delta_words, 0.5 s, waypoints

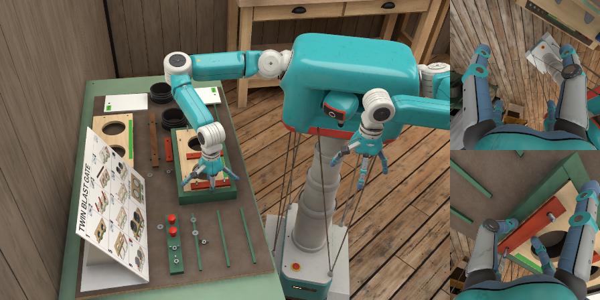R -27 1060 1019, -1 100 0, -17 0 99, 34, tips 0 -24 123, 94 0 111, 0 24 123, -92 0 112. L 399 841 880, 0 100 0, -98 0 19, 126, tips 0 73 123, 73 0 123, 0 -73 123, -73 0 123. Base. Camera 1135, 1 67 75, 100 -2 0

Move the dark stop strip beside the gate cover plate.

R left 3 up 13 away 4 cw 2 open 1t500500500i502500498m500500500r494500495 B500500500
